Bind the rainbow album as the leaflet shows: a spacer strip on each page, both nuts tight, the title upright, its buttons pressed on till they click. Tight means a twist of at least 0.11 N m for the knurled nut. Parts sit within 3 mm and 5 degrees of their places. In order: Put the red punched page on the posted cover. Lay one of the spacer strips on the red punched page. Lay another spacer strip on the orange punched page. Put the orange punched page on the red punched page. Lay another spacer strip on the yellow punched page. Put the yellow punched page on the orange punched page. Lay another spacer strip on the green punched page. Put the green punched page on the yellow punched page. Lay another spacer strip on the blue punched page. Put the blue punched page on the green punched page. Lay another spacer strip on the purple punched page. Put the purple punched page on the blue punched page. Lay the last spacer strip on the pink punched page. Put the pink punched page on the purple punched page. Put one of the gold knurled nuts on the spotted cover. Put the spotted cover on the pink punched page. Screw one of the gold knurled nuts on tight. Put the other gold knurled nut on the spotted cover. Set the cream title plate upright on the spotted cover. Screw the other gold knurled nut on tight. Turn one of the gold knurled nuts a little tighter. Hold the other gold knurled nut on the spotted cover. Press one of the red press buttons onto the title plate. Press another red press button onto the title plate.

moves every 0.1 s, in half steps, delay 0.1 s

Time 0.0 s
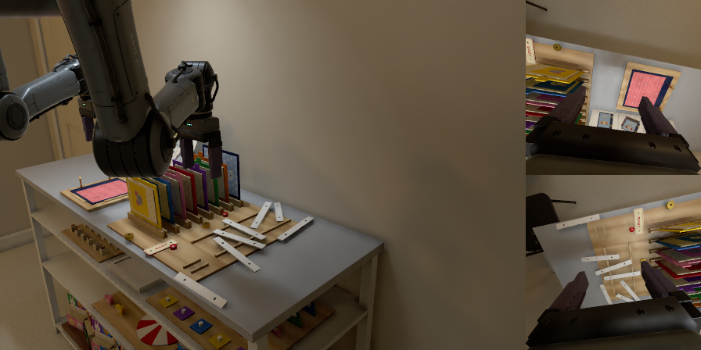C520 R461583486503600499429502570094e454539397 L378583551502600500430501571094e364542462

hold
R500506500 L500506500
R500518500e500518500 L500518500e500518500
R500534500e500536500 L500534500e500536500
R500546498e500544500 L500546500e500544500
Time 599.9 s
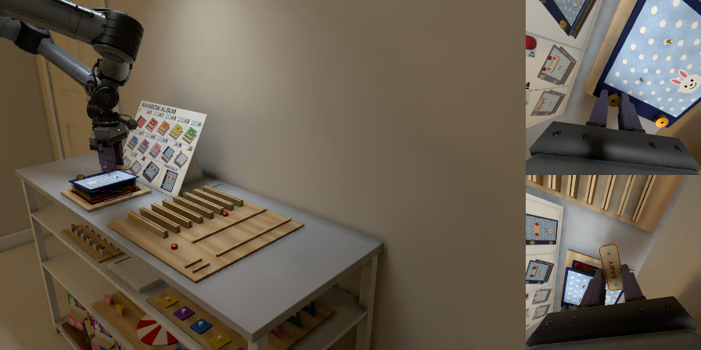C520 R385604558499600503474502403030e419507500 L359625611500600501436501423022e305506629

L500500500500558500500
hold
L500500500502502500500
hold
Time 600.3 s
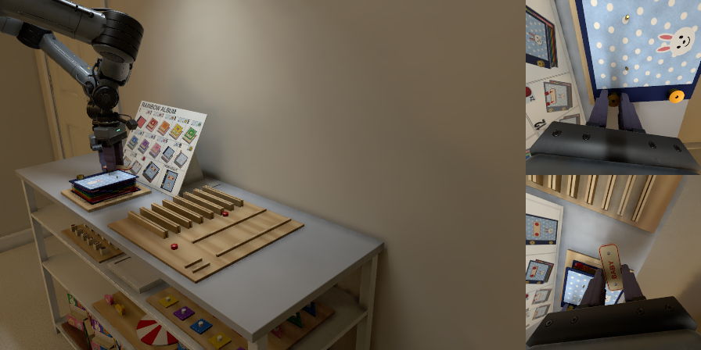C520 R385604558499600503474502403030e419507500 L359625611501600501413501450022e306504628

L500500500500500500500
hold
L500500500500500500514
L500500500500500500511
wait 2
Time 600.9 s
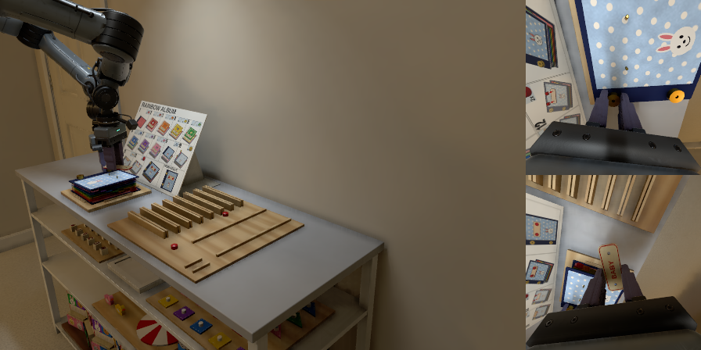C520 R385604558499600503474502403030e419507500 L359625611501600502413502450031e306504628

hold
hold
L500500500500492500500
L500500500500456500500
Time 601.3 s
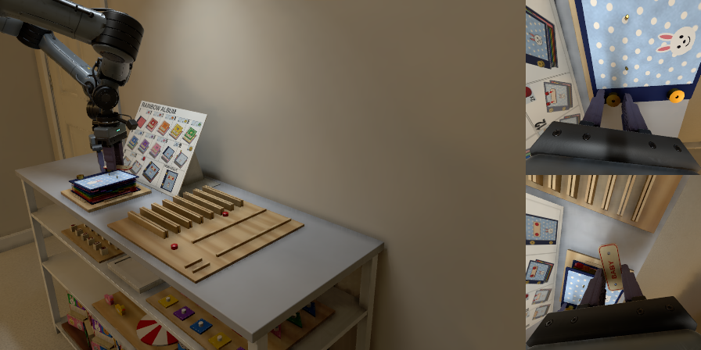C520 R385604558499600503474502403030e419507500 L359625611501600502414502448033e306504628

L500500500500418500500
L500502500500402500500
L500500500500400500500
L500500500500398500500
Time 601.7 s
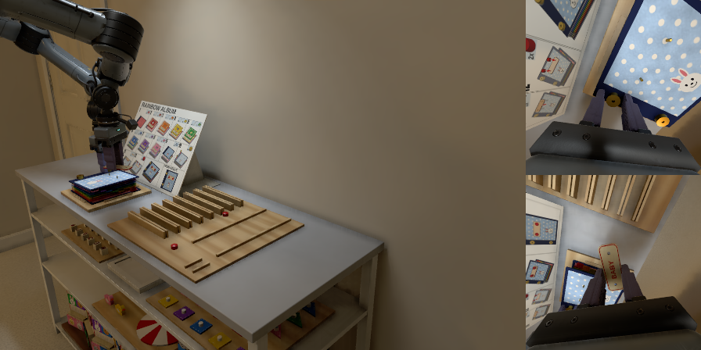C520 R385604558499600503474502403030e419507500 L359625611499600502468501405033e302510629

L500500500500398500500
L500500500500400500500
L500500502500400500500
L500502500500400500500
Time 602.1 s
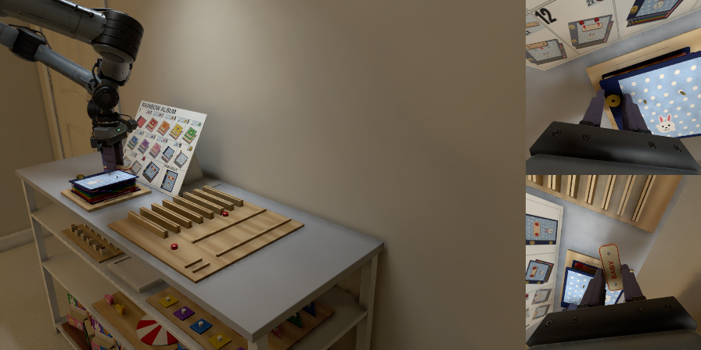C520 R385604558499600503474502403030e419507500 L360624612498600501544501410033e297517628

L500502498500398500500
L500502498500398500500
L500500500500400500500
L500500502500400500500
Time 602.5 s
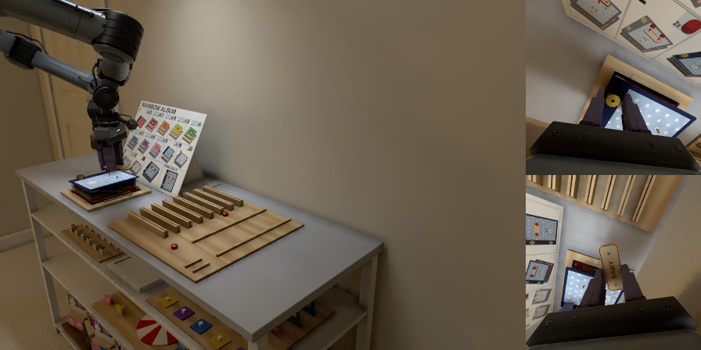C520 R385604558499600503474502403030e419507500 L360625612498600499591501459033e295522626

L500500502500398500500
L498500500500400500500
L498500498500400500500e491520489
L500500498500398502500
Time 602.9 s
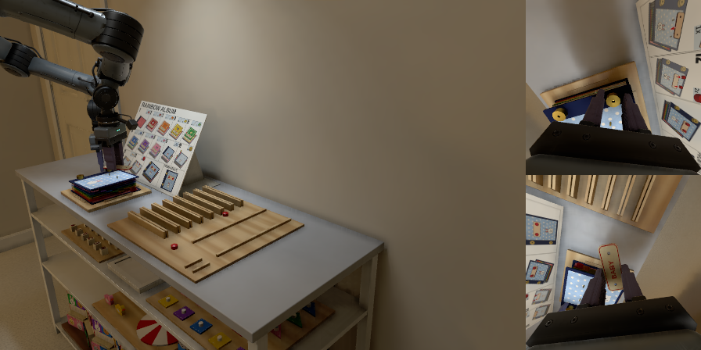C520 R385604558499600503474502403030e419507500 L359625613499600498590501544033e290528623

L502500500500398500500
L500500500500400500500
L498500500500400500500
L502500498500398500500
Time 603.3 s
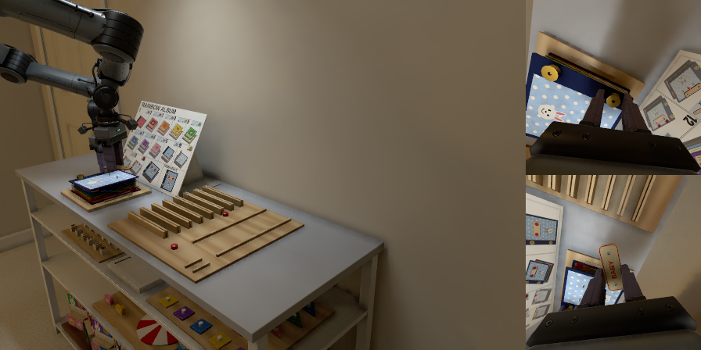C520 R385604558499600503474502403030e419507500 L358625613501600498532502595033e288533620

L502500498500398500500
L500500500500400500500
L500502502500406500500
L500502502500442500500
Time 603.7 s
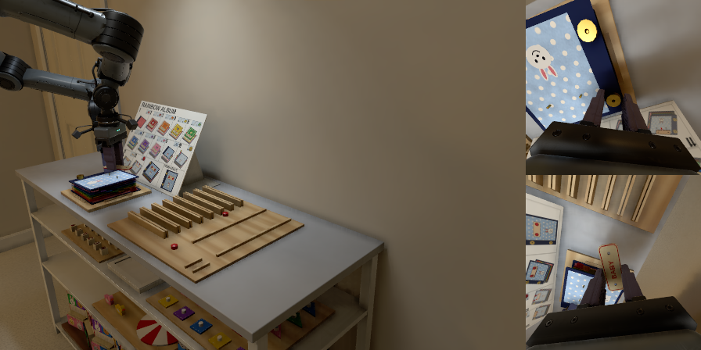C520 R385604558499600503474502403030e419507500 L358625612502600499465502594033e286537616

hold
hold
L500498500500500500496
hold
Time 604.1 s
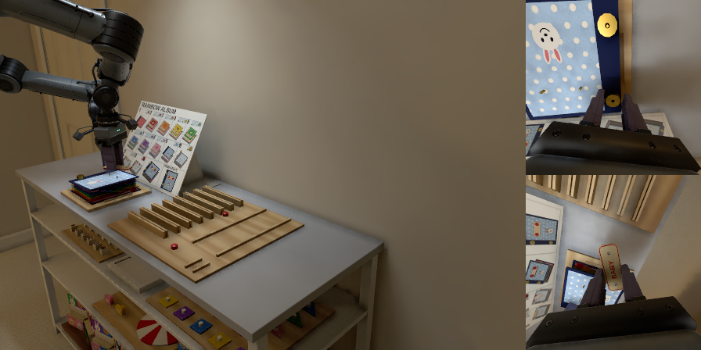C520 R385604558499600503474502403030e419507500 L358625612502600499450502586033e286539614

L500500500
L500500500500502500496
hold
L500500500500500500496
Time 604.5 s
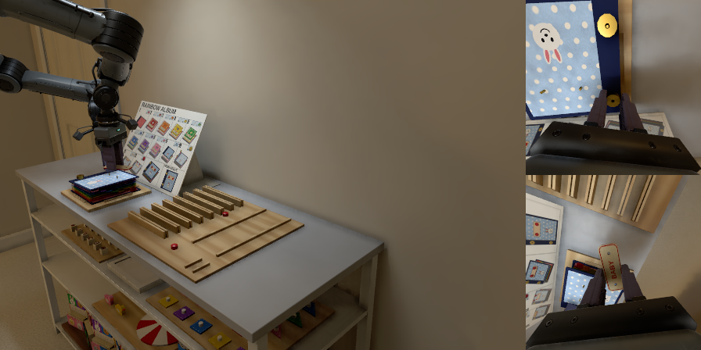C520 R385604558499600503474502403030e419507500 L358625612502600499450502587025e286539614

hold
L500500500500500500496
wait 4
L500500500500544500506
L500502500500588500500
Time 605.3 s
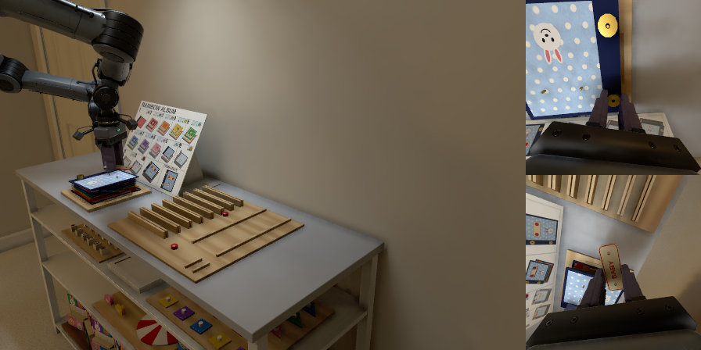C520 R385604558499600503474502403030e419507500 L358625612502600499463502593022e286538615

L502502500500600500500
L502502500502600500500
L502502500502600500500
L500500498500602500500
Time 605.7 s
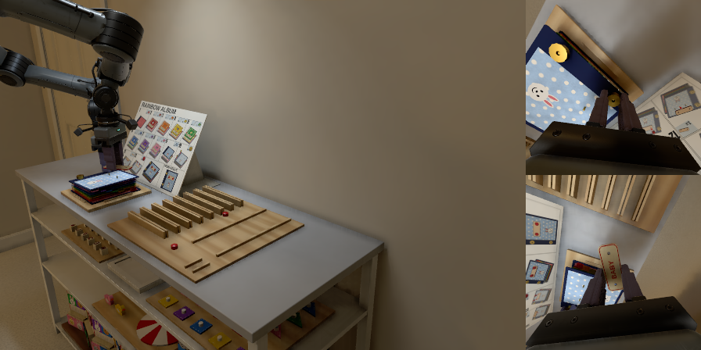C520 R385604558499600503474502403030e419507500 L359625613501600498539501592022e288533619

L500500500500602500500
L502500500500600500500e516472521
L500500500500600500500e518470519
L500500500500602500500
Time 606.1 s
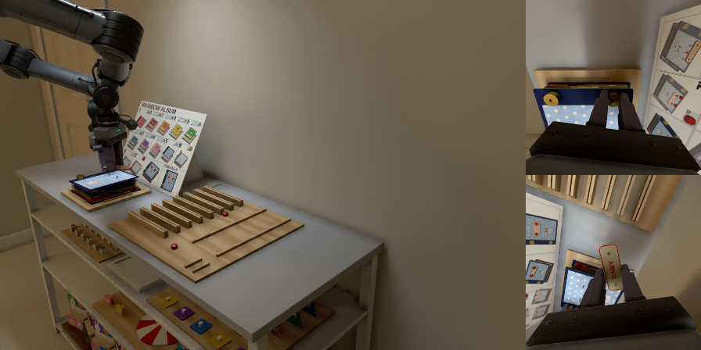C520 R385604558499600503474502403030e419507500 L359625613499600498593501538022e291527624

L500500500500602500500
L500500500500600500500
L500500500500600500500
L500500500500602500500
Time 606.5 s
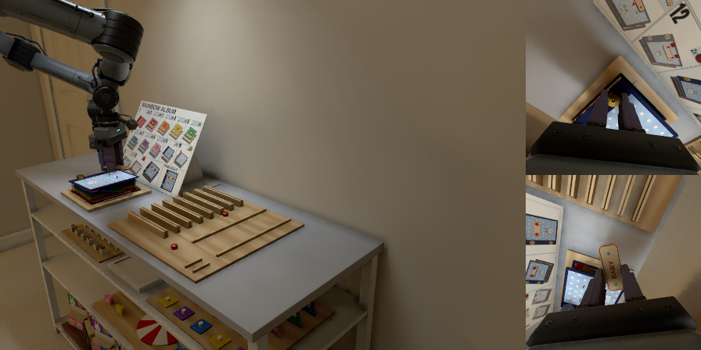C520 R385604558499600503474502403030e419507500 L360625612498600499592501461022e294522626

L500500500500602500500
L500500500500600500500
L500502500500600500500
L500502498500602500500
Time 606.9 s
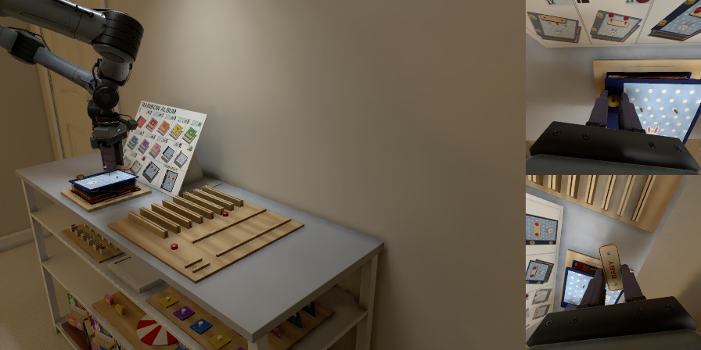C520 R385604558499600503474502403030e419507500 L360625611498600501538501407022e298516628

L500500498500602500500
L500500498500600500500
L500500498500600500500
L500500500500602500500
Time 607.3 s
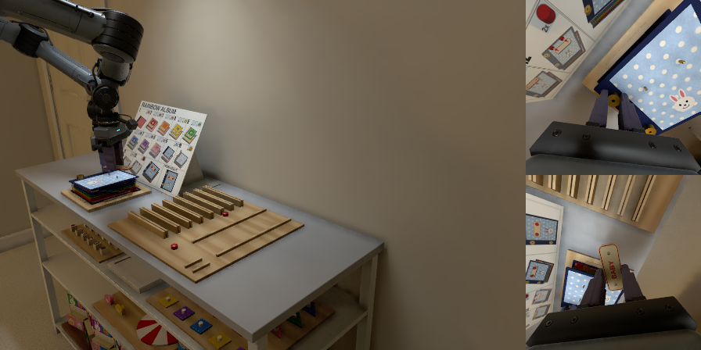C520 R385604558499600503474502403030e419507500 L359625611499600502461501408022e302510629

L500500500500602500500
L500500500500594500500
L500500500500558500500
hold
